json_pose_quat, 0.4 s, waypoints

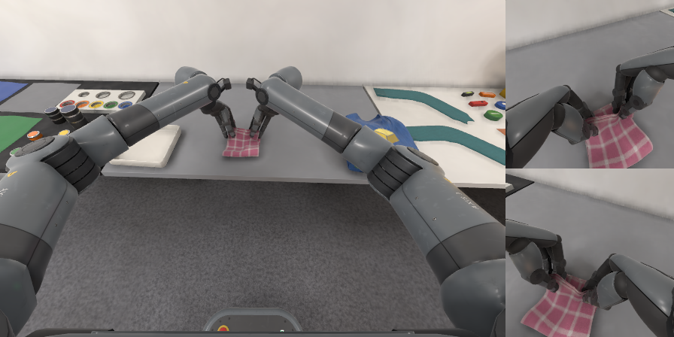R 689 2 824, -34 41 -85, 92 -3 -39, 0, tips 15 40 124, 24 50 125, 6 51 127, -13 47 121. L 689 71 824, -37 -39 -84, -92 4 38, 0, tips 16 -36 124, 24 -51 125, 6 -51 126, -13 -48 121. Base. Head 0 50. Camera 127 0 1293, 64 0 -77, 0 -100 0
{"right": {"position": [0.689, 0.002, 0.824], "rotation": [0.275, -0.719, -0.638, -0.007], "gripper": 0.000, "thumb": [0.015, 0.040, 0.124], "index": [0.024, 0.050, 0.125], "middle": [0.006, 0.051, 0.127], "ring": [-0.013, 0.047, 0.121]}, "left": {"position": [0.689, 0.071, 0.824], "rotation": [0.280, 0.692, -0.666, 0.002], "gripper": 0.000, "thumb": [0.016, -0.036, 0.124], "index": [0.024, -0.051, 0.125], "middle": [0.006, -0.051, 0.126], "ring": [-0.013, -0.048, 0.121]}, "base": [0.000, 0.000, 0.000], "head": [0.001, 0.873]}

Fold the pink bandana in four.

{"right": {"position": [0.695, 0.002, 0.814], "rotation": [0.266, -0.719, -0.642, -0.017], "thumb": [0.022, 0.077, 0.104], "index": [0.022, 0.027, 0.113], "middle": [0.006, 0.037, 0.118], "ring": [-0.012, 0.048, 0.121]}, "left": {"position": [0.692, 0.071, 0.814], "rotation": [0.269, 0.692, -0.670, 0.013], "thumb": [0.022, -0.074, 0.104], "index": [0.022, -0.028, 0.113], "middle": [0.006, -0.036, 0.118]}, "head": [0.001, 0.871]}
